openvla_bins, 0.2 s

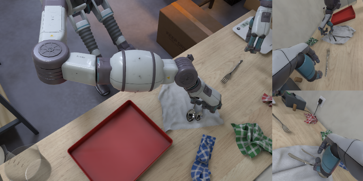R 282 67 1002, 1 49 87, 92 34 -20, 6, tips 24 39 133, 26 77 135, 9 54 93. L 505 -209 1060, 1 51 86, 16 -85 50, 34, tips 21 -31 153, 29 -85 155, 6 -85 155. Base. Camera 1790, 0 -50 -87

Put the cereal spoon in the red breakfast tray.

130 132 132 126 132 134 7 128 129 128 128 127 128 127 128 128 128 128 128 128 128 128 72 128 128 128 128 128 128 128 128 128 128 128 128
